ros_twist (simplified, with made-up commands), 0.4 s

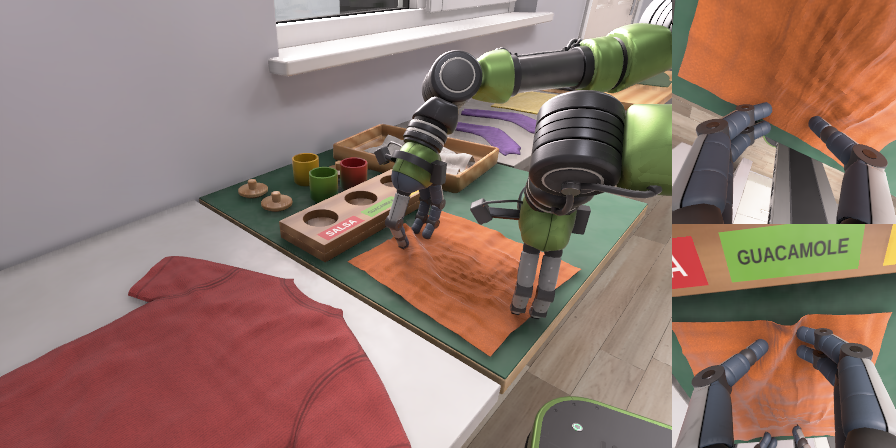R 503 85 808, -1 -2 -100, -30 -95 2, 31, tips 0 -26 146, 12 22 147, -12 21 147. L 320 171 807, 0 2 -100, 13 -99 -2, 41, tips 0 36 145, 12 -21 147, -12 -22 147. Base. Camera 322 671 1173, 42 -76 -50, -88 -47 -3

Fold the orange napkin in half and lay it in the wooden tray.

right_twist: {linear: {x: -0.006, y: -0.012, z: 0.000}, angular: {x: 0.03, y: 0.01, z: 0.00}}
right_gripper: {position: 0.009}
right_thumb: {thumb_x: 0.000, thumb_y: 0.023, thumb_z: -0.005}
right_index: {index_x: 0.000, index_y: -0.016, index_z: -0.005}
right_middle: {middle_x: 0.000, middle_y: -0.015, middle_z: -0.005}
left_twist: {linear: {x: 0.015, y: 0.011, z: 0.001}, angular: {x: -0.01, y: 0.00, z: 0.01}}
left_gripper: {position: 0.000}
left_thumb: {thumb_x: 0.000, thumb_y: -0.107, thumb_z: -0.037}
left_index: {index_x: 0.000, index_y: 0.049, index_z: -0.028}
left_middle: {middle_x: 0.000, middle_y: 0.051, middle_z: -0.026}
cmd_vel: {linear: {x: 0.000, y: 0.000}, angular: {z: 0.000}}
